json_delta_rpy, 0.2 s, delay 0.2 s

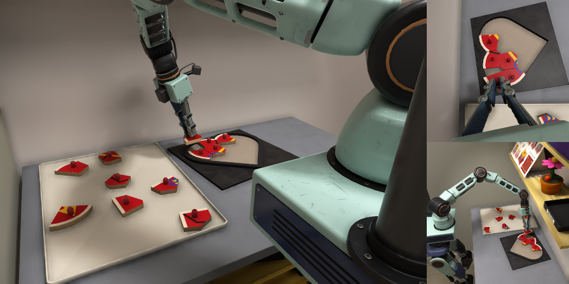R 642 13 871, 7 -35 -94, -97 -23 1, 12. Base. Camera -178 370 1227, 80 -43 -41, -47 -88 2

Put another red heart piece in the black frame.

{"arm": {"position": {"x": 4.1, "y": -4.8, "z": -7.9}, "rotation": {"roll": -0.2, "pitch": 0.2, "yaw": -2.3}, "grip": 0.05}}
